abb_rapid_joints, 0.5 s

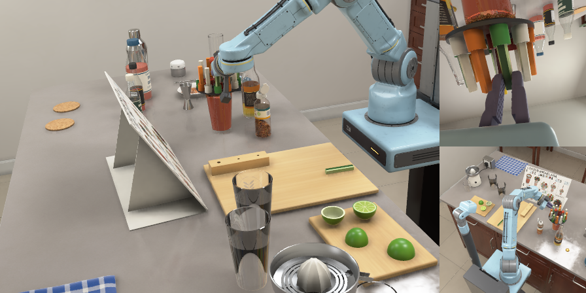R joints -33 39 -28 90 -72 80 94, 621 -24 218, 12 -88 -46, 99 14 0, 11. Torso joints 575. Base. Camera 930 1490 714, -18 -89 -43, -97 23 -8
MoveAbsJ [-33.1,39.1,-28.4,89.5,-72.5,80.3,94.1], vmax, fine, tool0;
g_MoveTo 11.3;
Set_torso [575.5];
Set_base [0.0,0.0,0.0];

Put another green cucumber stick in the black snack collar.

MoveAbsJ [-33.1,39.1,-28.3,89.5,-72.5,80.3,94.0], vmax, fine, tool0;
g_MoveTo 26.3;
Set_base [0.0,-0.1,0.0];
